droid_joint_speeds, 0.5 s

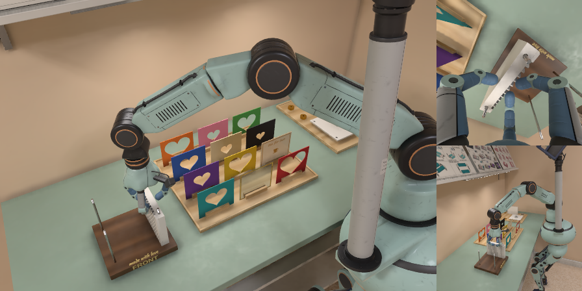R joints -57 51 65 -8 61 -32, 326 537 125, -1 -2 -100, -5 100 -2, 29, tips 0 -29 132, 15 12 131, -16 10 131. Torso joints 273. Base. Camera -385 692 876, 69 -36 -62, -49 -87 -4

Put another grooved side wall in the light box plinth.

[0.18, -0.48, 0.54, 0.01, -0.09, 0.23, 0.66, 0.000, 0.004, -0.001, 0.012, 0.004, 0.003, -0.010, 0.005, 0.002, 0.000, 0.000, 0.000, 0.000]
